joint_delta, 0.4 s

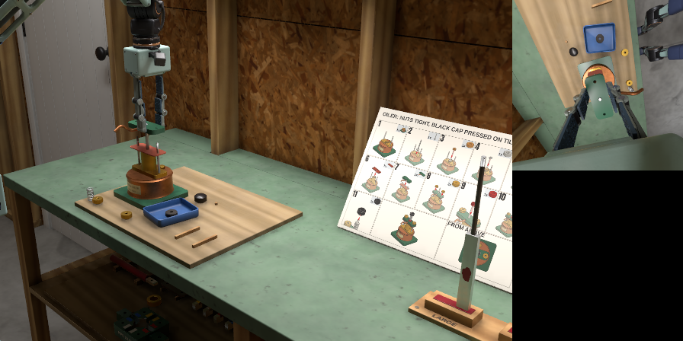R joints 25 45 50 92 -37 62 -55, 555 82 219, -1 1 -100, -100 0 1, 41. Torso joints 429. Base. Camera -305 -1131 650, 66 66 -36, 70 -71 0

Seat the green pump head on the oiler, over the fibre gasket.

R492532485515469461521490 B500500500
